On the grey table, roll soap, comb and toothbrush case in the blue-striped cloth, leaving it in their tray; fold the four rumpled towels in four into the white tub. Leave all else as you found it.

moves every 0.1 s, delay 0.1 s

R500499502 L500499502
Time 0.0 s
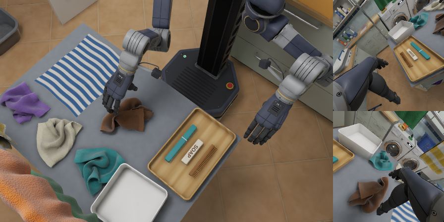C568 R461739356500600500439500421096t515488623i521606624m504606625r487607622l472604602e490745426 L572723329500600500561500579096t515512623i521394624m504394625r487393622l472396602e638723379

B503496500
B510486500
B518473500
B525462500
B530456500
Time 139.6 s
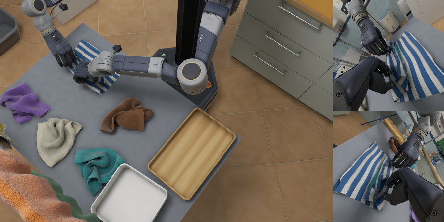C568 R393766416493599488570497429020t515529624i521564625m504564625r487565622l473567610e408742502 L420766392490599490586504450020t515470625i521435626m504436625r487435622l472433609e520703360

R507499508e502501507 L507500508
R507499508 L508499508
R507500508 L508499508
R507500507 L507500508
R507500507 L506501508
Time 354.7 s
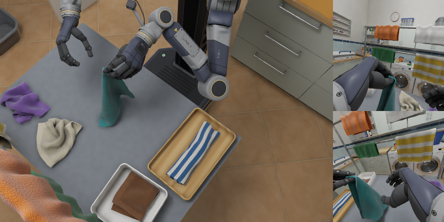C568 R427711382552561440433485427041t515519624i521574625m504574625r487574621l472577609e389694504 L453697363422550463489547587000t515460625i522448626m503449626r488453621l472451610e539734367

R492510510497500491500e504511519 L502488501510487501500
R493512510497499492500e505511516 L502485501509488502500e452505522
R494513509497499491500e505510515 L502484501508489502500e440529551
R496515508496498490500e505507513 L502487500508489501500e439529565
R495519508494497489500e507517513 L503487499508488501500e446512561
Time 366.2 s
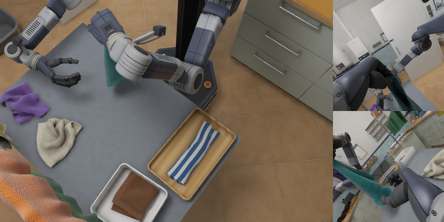C568 R415733384597508521521500402041t515519624i521574625m504574625r487574621l472577609e402721462 L456675386479583551554554435000t515459625i522449626m503450625r488453621l472451610e515709364

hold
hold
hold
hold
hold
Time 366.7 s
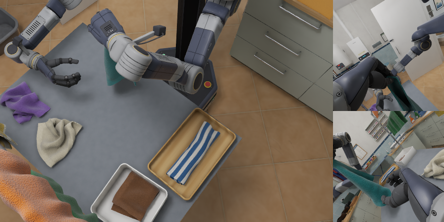C568 R415733384597508521521500402041t515519624i521574625m504574625r487574621l472577609e402721462 L456675386479583551554554435000t515459625i522449626m503450625r488453621l472451610e515709364

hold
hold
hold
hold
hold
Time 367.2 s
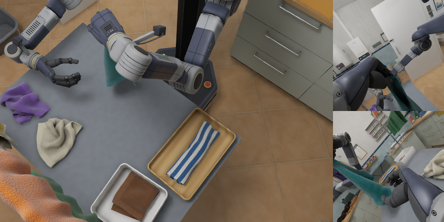C568 R415733384597508521521500402041t515519624i521574625m504574625r487574621l472577609e402721462 L456675386479583551554554435000t515459625i522449626m503450625r488453621l472451610e515709364

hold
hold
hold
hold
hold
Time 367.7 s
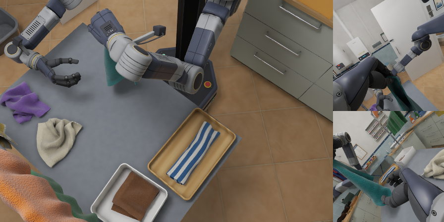C568 R415733384597508521521500402041t515519624i521574625m504574625r487574621l472577609e402721462 L456675386479583551554554435000t515459625i522449626m503450625r488453621l472451610e515709364

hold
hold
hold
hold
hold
R502499503500504500500 L501500496500493501500e511502495
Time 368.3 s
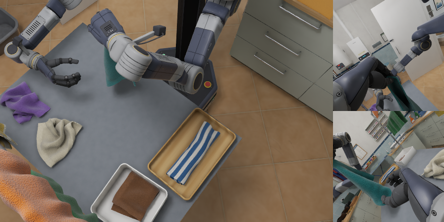C568 R415733384597508521521500402041t515519624i521574625m504574625r487574621l472577609e402721462 L456675386479583551554554435000t515459625i522449626m503450625r488453621l472451610e515709364

R503499506500508500500 L502500491500486501500e522504491
R504499508500509500500 L503500489500483501500e523508493
R504499507500509501500 L503500489500483501500e518509496
R503499506500510501500 L502500488500483501500e516508497
R503499506500510500500 L501500488500483501500
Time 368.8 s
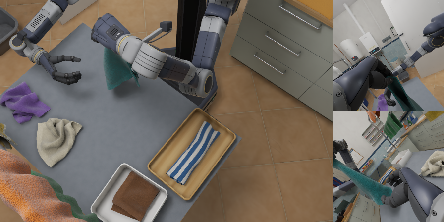C568 R416733386599508509509500400041t515519624i521574625m504574625r487574621l472577609e400728475 L456675381467583545567554449000t515459625i522449626m503450625r488453621l472451610e524712361

R503499507500510500500 L502501488501483501500
R503499507500509501500 L502500489501483501500
R504500507500509501500 L502500489500483500500
R504500506500509501500 L502500489500483500500
R504499506500509500500 L502500489500483501500
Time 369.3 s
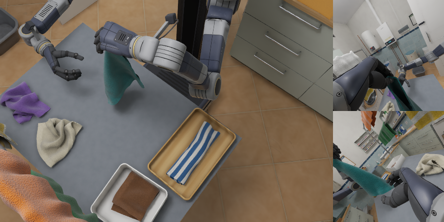C568 R417733389599509491491500400041t515519624i521574625m504574625r487574621l472577609e402735489 L456675373453582533579555473000t516459625i522449626m503450626r488453621l472451610e532716360

R504499506500509500500 L501500490500483501500
R504500506500509501500e507508519 L501500491500483500500
R504499505500509501500e507506518 L502500491500483500500
R505499505500509500500e508507516 L501500492500483501500
R505499505500508500500 L501500492500483501500
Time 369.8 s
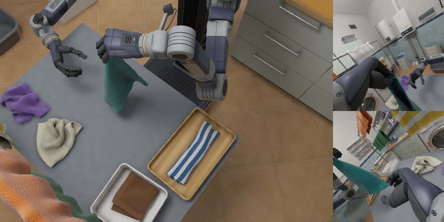C568 R419733391596511474474500404041t515519624i521574625m504574625r487574621l472577609e406740500 L456676367445582516583556500000t516459625i522449626m503450626r488453621l472451610e538719360

R505500505500508501500 L501501493500483500500e509498498
R506499504500508501500 L501501493500483500500
R506499504500508501500 L501500493499483500500
R506499504500508500500 L500500494499484500500
R506500504500508500500 L500501494500484500500
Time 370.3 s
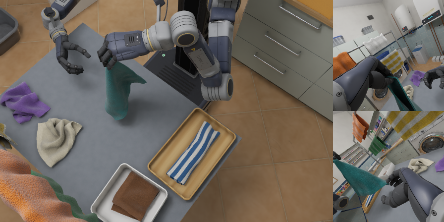C568 R421733392591512459459500409041t515519624i521574625m504574625r487574621l472577609e412745509 L456676362442581498578557526000t515459625i522449626m503450626r488453621l472451610e542718359

R507500503500508501500 L500501495500483500500
R507499503500508501500 L500500495500483500500
R507499503500507500500 L500500495500483500500
R507499503500507500500 L500500496500483500500
R507499503500507501500 L500501496500483500500
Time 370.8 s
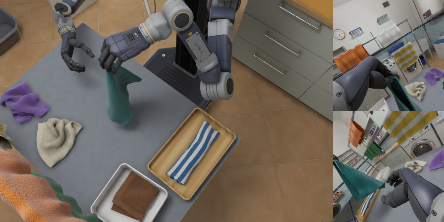C568 R424733393583512446446500416041t515519624i521574625m504574625r487574621l472577609e418748515 L456677357445581480566557549000t515459625i522448626m503449626r488453621l472451610e540714358

R507500503501507501500 L500500496499483500500e493484497
R508500503501507500500e502496511 L499500496499483500500
R508499502500508500500e500494511 L500500496500483500500
R507499502500508501500e499494510 L499501497500483500500
R507500502501507501500 L499501496500483499500
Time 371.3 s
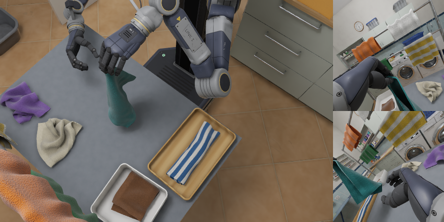C568 R427733394575513435434500425041t515519624i521574625m504574625r487574621l472577609e420747521 L455677354454581464547557568000t515459625i522448626m503449626r488453621l472451610e535706357

R508500503500507500500 L499501496500483499500
R509500503500507500500 L499500496500483500500
R509499502500507500500e507504503 L500500496500483500500
R509499502500506500500e518515499 L499500497500483500500e486481503
R508499502500507501500e531524495 L498501497500484500500e500457499
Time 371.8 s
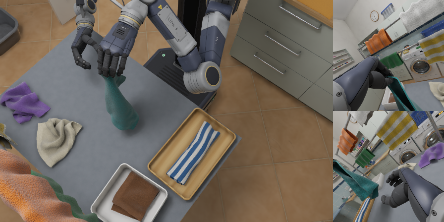C568 R430733394565514425425500434041t515519624i521574625m504574625r487574621l472577609e421745525 L455678351468581451523557579000t515459625i522448626m503449626r488453621l472451610e526699358

R508500502501507501500 L499501496500484500500e513431501
R508499502501507501500 L502500495500484500500e512430507
R505498501 L503499497500489500500e504461507
R501499501500501500500 L501499499
hold
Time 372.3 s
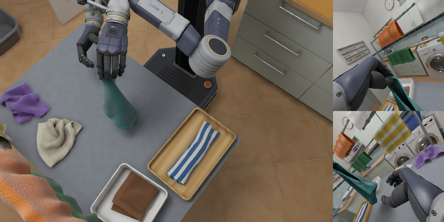C568 R434732395556514418417500444041t515519624i521574625m504574625r487574621l472577609e438757523 L455678348483581444500557582000t515459625i522448626m503449626r488453621l472451610e528672360

hold
hold
R502499501
L502499502
hold
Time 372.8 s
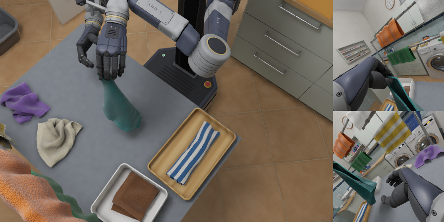C568 R433733395556514418418500443041t515519624i521574625m504574625r487574621l472577609e438756523 L455679348483581444500557582000t515459625i522448626m503449626r488453621l472451610e528672360

L501499501
hold
hold
hold
hold
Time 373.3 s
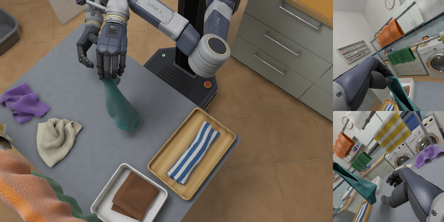C568 R433733395556514418418500443041t515519624i521574625m504574625r487574621l472577609e438756523 L455678348483581444500557582000t515459625i522448626m503449626r488453621l472451610e528672360

hold
hold
hold
hold
hold
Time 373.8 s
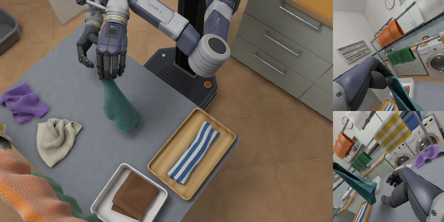C568 R433733395556514418418500443041t515519624i521574625m504574625r487574621l472577609e438756523 L455678348483581444500557582000t515459625i522448626m503449626r488453621l472451610e528672360

hold
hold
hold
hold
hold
